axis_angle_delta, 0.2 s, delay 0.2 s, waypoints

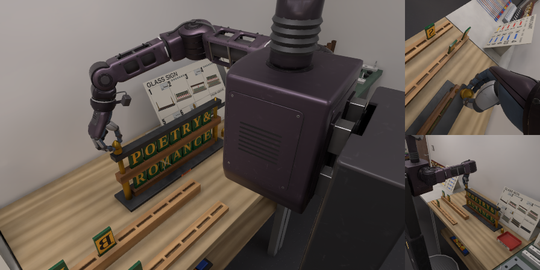R 511 35 245, -6 -40 -91, 15 90 -41, 18, tips 13 24 104, 20 54 106, 4 56 106, -9 35 47, -18 35 43. Base. Camera -86 394 729, 50 -65 -58, -80 -60 -1

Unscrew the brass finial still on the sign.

position: -0.1 -0.2 0.0; rotation: 0.00 0.00 1.00 28.5; gripper: 0.4; thumb: 0.1 2.1 -0.7; index: -0.2 -1.1 -0.4; middle: 0.0 -1.4 -0.6; ring: 0.1 -0.1 0.1; little: 0.1 -0.1 0.0
base: 0.0 0.0 0.0
